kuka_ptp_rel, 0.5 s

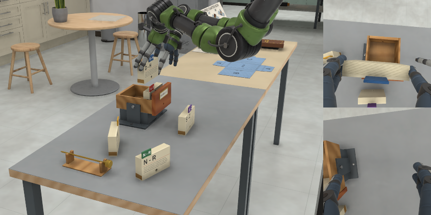R joints 28 19 77 42 -95 71, 593 -403 162, 24 -5 -97, -19 -98 0, 126, tips 0 -79 144, 12 77 145, -12 78 144. L joints -34 27 77 30 -70 103, 608 -175 251, 39 -7 -92, -19 -98 0, 120, tips 0 69 146, 12 -68 147, -12 -68 147. Torso joints 782. Base. Camera 167 1325 691, 23 -90 -37, -97 -25 0

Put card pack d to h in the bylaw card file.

R: PTP_REL {A1 -0.02, A2 -0.05, A3 0.10, A4 -0.01, A5 -0.02, A6 0.04}
L: PTP_REL {A1 -0.97, A2 3.09, A3 -7.09, A4 -0.03, A5 3.86, A6 -0.79}
L: GRIP(104.7)
